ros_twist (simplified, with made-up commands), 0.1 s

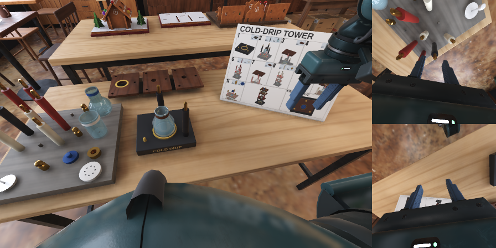R 328 -359 923, -1 0 -100, 20 98 -1, 58. L 527 459 925, 0 1 -100, -65 76 1, 42. Base. Head -11 49. Camera 106 -14 1174, 64 -12 -76, -19 -98 0

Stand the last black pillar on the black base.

right_twist: {linear: {x: 0.000, y: 0.000, z: 0.000}, angular: {x: 0.00, y: 0.00, z: 0.00}}
right_gripper: {position: 0.058}
left_twist: {linear: {x: -0.002, y: 0.004, z: -0.004}, angular: {x: 0.00, y: 0.00, z: 0.00}}
left_gripper: {position: 0.042}
cmd_vel: {linear: {x: 0.000, y: 0.000}, angular: {z: 0.00}}
head: {pan: 0.00, tilt: 0.00}
